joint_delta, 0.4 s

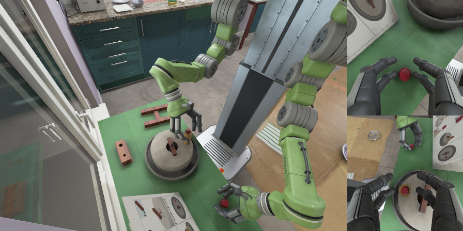R joints -7 -20 77 60 92 -136 75, 471 12 165, 0 63 -77, 100 -1 -1, 51, tips 19 -33 147, 18 33 147, -18 32 145, -18 -31 145. L joints 26 -21 75 41 73 -113 42, 518 247 28, 29 -51 -81, -87 -49 0, 35, tips 18 25 147, 18 -26 147, -18 -26 147, -18 26 147. Torso joints 682. Base. Camera 749 223 672, -43 -48 -76, -76 65 1

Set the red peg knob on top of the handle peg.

R506498522489517481516501t500501500i500500500m500502501r500497501 L501501496501500505494468t500483495i500524493m500524492r500476492 B500500500
